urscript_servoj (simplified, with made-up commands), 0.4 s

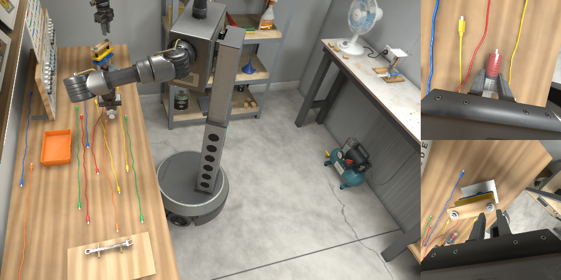R joints 109 17 -116 76 -74 22 158, 613 -201 1102, 0 0 -100, -18 -98 0, 24. L joints 80 35 -118 114 -40 -24 -85, 444 156 873, 16 -31 -94, -89 -46 0, 27. Torso joints 839. Base. Camera -222 1304 2050, 7 -68 -73, -97 -22 12
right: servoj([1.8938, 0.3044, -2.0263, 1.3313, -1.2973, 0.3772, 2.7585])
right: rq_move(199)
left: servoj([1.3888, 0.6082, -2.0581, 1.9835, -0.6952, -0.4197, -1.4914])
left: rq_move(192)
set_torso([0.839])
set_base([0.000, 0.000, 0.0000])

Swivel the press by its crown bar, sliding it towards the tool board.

left: servoj([1.3773, 0.5995, -2.0609, 1.9681, -0.6938, -0.4233, -1.4979])
left: rq_move(162)
set_base([0.000, 0.000, -0.0002])
